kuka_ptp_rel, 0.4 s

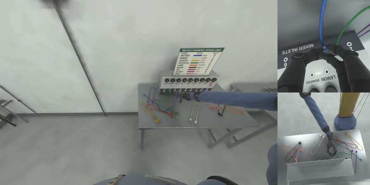R joints 77 58 -115 90 -4 -27 33, 946 -480 957, 78 2 -63, 18 95 25, 0, tips 0 -11 176, 15 19 179, -15 -1 174. Torso joints 927. Base. Camera 140 -11 1748, 73 -1 -68, -1 -100 -1

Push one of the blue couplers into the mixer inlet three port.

PTP_REL {A1 -0.89, A2 -2.86, A3 0.27, A4 -5.44, A5 -0.53, A6 -0.37, A7 3.65}
SET_thumb({thumb_x 0.0, thumb_y 2.4, thumb_z -1.3})
SET_index({index_x 0.0, index_y -1.9, index_z -2.0})
SET_middle({middle_x 0.0, middle_y -1.3, middle_z -1.3})
SET_torso({t1 -0.9})
